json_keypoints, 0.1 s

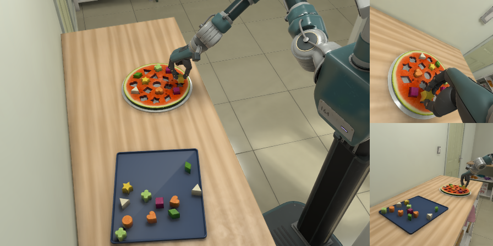R 293 -559 86, 0 1 -100, 72 -70 -1, 15, tips 14 29 124, 24 58 126, 6 60 125, -10 42 56, -22 41 51. Base. Camera 803 465 1067, -31 -60 -74, -89 46 0
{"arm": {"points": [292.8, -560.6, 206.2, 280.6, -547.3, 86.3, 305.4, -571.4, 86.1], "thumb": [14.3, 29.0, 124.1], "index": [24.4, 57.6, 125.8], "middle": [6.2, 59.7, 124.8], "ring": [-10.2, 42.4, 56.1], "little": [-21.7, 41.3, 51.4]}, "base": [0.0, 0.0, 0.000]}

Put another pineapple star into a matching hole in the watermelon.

{"arm": {"points": [285.4, -578.0, 195.8, 278.5, -570.0, 75.8, 292.9, -584.3, 75.7], "thumb": [16.4, 39.5, 121.0], "index": [22.6, 50.2, 123.2], "middle": [6.6, 56.5, 123.8], "ring": [-10.3, 42.6, 55.7], "little": [-21.3, 41.2, 51.5]}}
